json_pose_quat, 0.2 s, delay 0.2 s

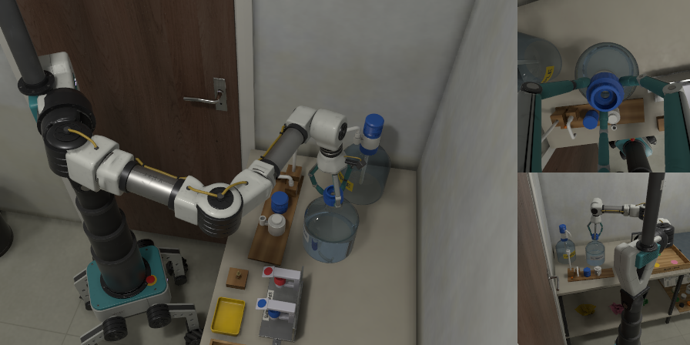R 690 -303 262, 14 -2 -99, -94 -33 -12, 53, tips 0 -30 199, 29 18 199, -30 17 199. Base. Camera 191 -1153 1531, 19 61 -77, 95 -31 -1
{"arm": {"position": [0.690, -0.303, 0.262], "rotation": [0.030, -0.812, 0.579, -0.062], "gripper": 0.053, "thumb": [0.000, -0.030, 0.199], "index": [0.029, 0.018, 0.199], "middle": [-0.030, 0.017, 0.199]}, "base": [0.000, 0.000, 0.000]}

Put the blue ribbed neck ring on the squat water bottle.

{"arm": {"position": [0.692, -0.302, 0.251], "rotation": [0.021, -0.813, 0.579, -0.056], "gripper": 0.038, "thumb": [0.000, -0.013, 0.194], "index": [0.005, 0.004, 0.192], "middle": [-0.006, 0.002, 0.192]}}
